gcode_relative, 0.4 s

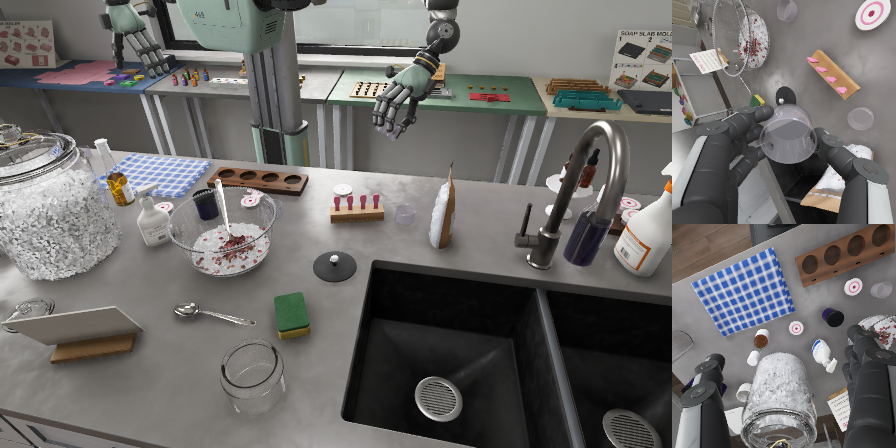R 411 -30 1296, 0 0 -100, 0 100 0, 126, tips 0 -75 145, 23 74 147, 0 74 147, -23 74 147. L 261 618 1191, 59 -29 -75, -68 32 -66, 49, tips 0 38 145, 23 -20 147, 0 -29 147, -23 -17 147. Base. Camera 1113 936 1597, -69 -38 -62, -47 88 -3

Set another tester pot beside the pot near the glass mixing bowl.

T2 G91 G1 X63.0 Y-70.7 Z-27.1 A-12.5 B8.3 C10.7 S34.4
